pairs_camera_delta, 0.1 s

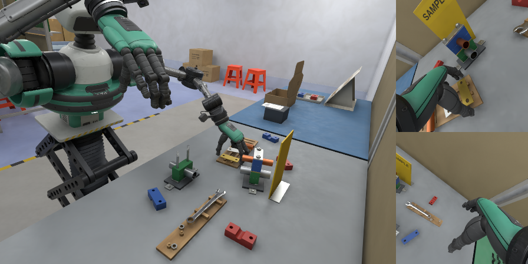R -106 -75 445, -6 91 42, 81 29 -50, 96, tips 15 -12 123, 21 106 124, 4 106 125, -13 107 122, -28 104 102. L 126 96 907, -6 91 41, -86 -25 44, 87, tips 15 4 124, 24 -97 125, 6 -97 125, -10 -40 66, -21 -39 60. Base. Camera 483, 6 -91 -42

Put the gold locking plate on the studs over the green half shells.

R: position x=+0 y=+0 z=+0 thumb thumb_x=+0 thumb_y=+0 thumb_z=+0 | L: position x=+0 y=+0 z=+0 grip=-4 thumb thumb_x=+0 thumb_y=-3 thumb_z=+0 index index_x=+0 index_y=+3 index_z=+0 middle middle_x=+0 middle_y=+3 middle_z=+0 ring ring_x=+0 ring_y=+0 ring_z=+0 little little_x=+0 little_y=+0 little_z=+0 | base forward=+0 left=+0 turn_left=+0.0
